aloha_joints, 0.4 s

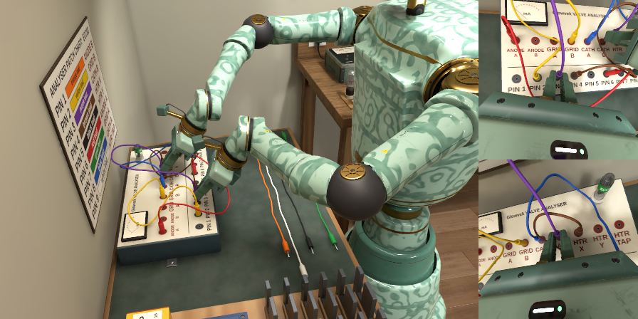R joints 102 7 -117 69 80 -62 96, 676 -43 97, 62 0 -78, 0 -100 1, 10. L joints 85 31 -90 100 66 -77 85, 593 86 96, 60 -17 -78, -26 -97 1, 10. Torso joints 327. Base. Camera 576 848 699, -9 -82 -56, -99 15 -6
[1.483, 0.549, -1.564, 1.754, 1.160, -1.336, 1.483, 0.09, 1.788, 0.129, -2.033, 1.209, 1.398, -1.087, 1.668, 0.09, 0.327, 0.000, 0.000, 0.000]

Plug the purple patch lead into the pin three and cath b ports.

[1.441, 0.536, -1.574, 1.712, 1.116, -1.293, 1.462, 0.00, 1.737, 0.112, -2.040, 1.161, 1.367, -1.055, 1.654, 0.00, 0.326, 0.000, 0.000, 0.000]
